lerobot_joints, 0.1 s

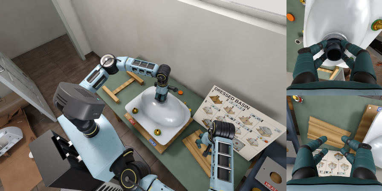R joints 114 79 -103 110 -82 98 113, 420 -368 251, 0 0 -100, -14 99 0, 33, tips 18 -25 131, 19 25 131, -19 24 131, -19 -25 131. L joints 107 12 -99 78 -73 88 -95, 492 2 250, 0 0 -100, -93 -36 0, 29, tips 20 22 130, 19 -23 131, -19 -22 131, -19 23 131. Torso joints 668. Base. Camera 82 -343 1013, 35 47 -81, 73 -68 -7
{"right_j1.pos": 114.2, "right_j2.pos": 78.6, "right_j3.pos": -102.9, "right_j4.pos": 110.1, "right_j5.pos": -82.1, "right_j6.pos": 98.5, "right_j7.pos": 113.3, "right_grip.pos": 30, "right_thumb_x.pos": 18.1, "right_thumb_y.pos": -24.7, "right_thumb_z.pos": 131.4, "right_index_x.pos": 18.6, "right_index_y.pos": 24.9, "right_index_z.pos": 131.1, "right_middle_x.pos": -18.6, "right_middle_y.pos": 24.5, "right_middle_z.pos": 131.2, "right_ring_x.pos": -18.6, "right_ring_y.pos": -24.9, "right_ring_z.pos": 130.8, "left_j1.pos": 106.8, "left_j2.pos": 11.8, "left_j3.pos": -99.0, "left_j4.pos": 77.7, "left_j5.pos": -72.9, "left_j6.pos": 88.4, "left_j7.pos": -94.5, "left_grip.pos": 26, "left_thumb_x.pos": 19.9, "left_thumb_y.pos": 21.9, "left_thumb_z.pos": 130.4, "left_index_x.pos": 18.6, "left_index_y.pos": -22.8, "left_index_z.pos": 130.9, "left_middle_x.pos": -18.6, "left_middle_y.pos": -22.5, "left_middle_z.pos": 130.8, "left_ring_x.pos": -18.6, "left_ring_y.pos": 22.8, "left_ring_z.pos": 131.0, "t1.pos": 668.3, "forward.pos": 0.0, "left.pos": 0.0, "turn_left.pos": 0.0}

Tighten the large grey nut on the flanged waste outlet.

{"right_j1.pos": 114.1, "right_j2.pos": 78.6, "right_j3.pos": -102.9, "right_j4.pos": 110.1, "right_j5.pos": -82.1, "right_j6.pos": 98.5, "right_j7.pos": 113.3, "right_grip.pos": 30, "right_thumb_x.pos": 18.1, "right_thumb_y.pos": -24.9, "right_thumb_z.pos": 131.4, "right_index_x.pos": 18.6, "right_index_y.pos": 25.1, "right_index_z.pos": 131.2, "right_middle_x.pos": -18.6, "right_middle_y.pos": 24.8, "right_middle_z.pos": 131.3, "right_ring_x.pos": -18.6, "right_ring_y.pos": -24.6, "right_ring_z.pos": 131.1, "left_j1.pos": 106.8, "left_j2.pos": 11.8, "left_j3.pos": -98.9, "left_j4.pos": 77.5, "left_j5.pos": -73.0, "left_j6.pos": 88.4, "left_j7.pos": -95.8, "left_grip.pos": 27, "left_thumb_x.pos": 19.9, "left_thumb_y.pos": 23.9, "left_thumb_z.pos": 130.4, "left_index_x.pos": 18.6, "left_index_y.pos": -24.8, "left_index_z.pos": 131.0, "left_middle_x.pos": -18.6, "left_middle_y.pos": -24.5, "left_middle_z.pos": 130.9, "left_ring_x.pos": -18.6, "left_ring_y.pos": 24.8, "left_ring_z.pos": 131.0, "t1.pos": 668.4, "forward.pos": 0.0, "left.pos": 0.0, "turn_left.pos": 0.0}
